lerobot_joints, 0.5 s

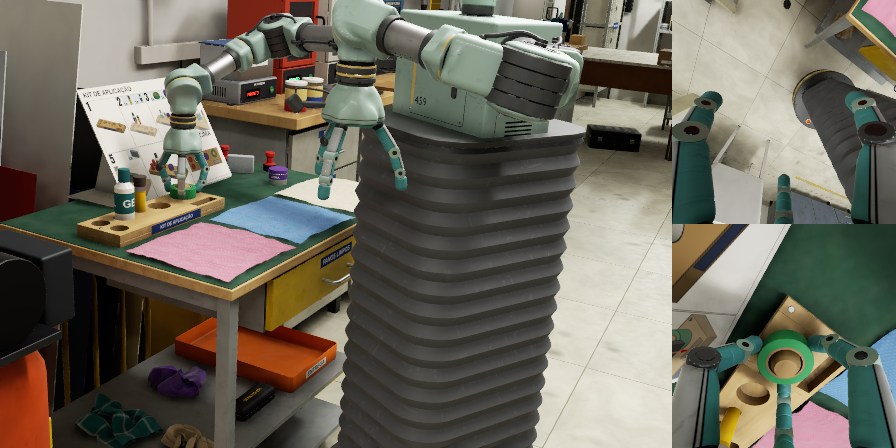R joints 86 81 -112 89 -111 75 42, 378 -568 848, 0 0 -100, -57 82 0, 59, tips 0 -36 146, 33 19 146, -33 19 147. L joints 95 42 -81 120 -123 122 -54, 417 176 1065, 0 0 -100, 0 -100 0, 142, tips 0 82 147, 71 -41 147, -71 -41 147. Torso joints 401. Base. Camera 1109 1166 1382, -54 -79 -31, -84 54 6
{"right_j1.pos": 85.7, "right_j2.pos": 81.3, "right_j3.pos": -111.6, "right_j4.pos": 89.4, "right_j5.pos": -111.3, "right_j6.pos": 75.0, "right_j7.pos": 42.4, "right_grip.pos": 41, "right_thumb_x.pos": 0.0, "right_thumb_y.pos": -36.1, "right_thumb_z.pos": 146.5, "right_index_x.pos": 32.8, "right_index_y.pos": 19.2, "right_index_z.pos": 146.2, "right_middle_x.pos": -33.3, "right_middle_y.pos": 19.2, "right_middle_z.pos": 146.7, "left_j1.pos": 94.9, "left_j2.pos": 42.1, "left_j3.pos": -81.0, "left_j4.pos": 119.7, "left_j5.pos": -123.0, "left_j6.pos": 122.5, "left_j7.pos": -53.7, "left_grip.pos": 100, "left_thumb_x.pos": 0.0, "left_thumb_y.pos": 82.0, "left_thumb_z.pos": 146.6, "left_index_x.pos": 71.1, "left_index_y.pos": -41.0, "left_index_z.pos": 146.5, "left_middle_x.pos": -71.1, "left_middle_y.pos": -41.0, "left_middle_z.pos": 146.5, "t1.pos": 401.4, "forward.pos": 0.0, "left.pos": 0.0, "turn_left.pos": 0.0}

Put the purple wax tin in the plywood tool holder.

{"right_j1.pos": 85.7, "right_j2.pos": 81.3, "right_j3.pos": -111.6, "right_j4.pos": 89.4, "right_j5.pos": -111.3, "right_j6.pos": 75.0, "right_j7.pos": 42.4, "right_grip.pos": 52, "right_thumb_x.pos": 0.0, "right_thumb_y.pos": -44.6, "right_thumb_z.pos": 146.5, "right_index_x.pos": 39.3, "right_index_y.pos": 22.7, "right_index_z.pos": 146.2, "right_middle_x.pos": -39.3, "right_middle_y.pos": 22.7, "right_middle_z.pos": 146.7, "left_j1.pos": 94.9, "left_j2.pos": 42.1, "left_j3.pos": -81.0, "left_j4.pos": 119.7, "left_j5.pos": -123.0, "left_j6.pos": 122.5, "left_j7.pos": -53.8, "left_grip.pos": 100, "left_thumb_x.pos": 0.0, "left_thumb_y.pos": 82.0, "left_thumb_z.pos": 146.6, "left_index_x.pos": 71.1, "left_index_y.pos": -41.0, "left_index_z.pos": 146.5, "left_middle_x.pos": -71.1, "left_middle_y.pos": -41.0, "left_middle_z.pos": 146.5, "t1.pos": 401.4, "forward.pos": 0.2, "left.pos": 0.1, "turn_left.pos": 0.0}
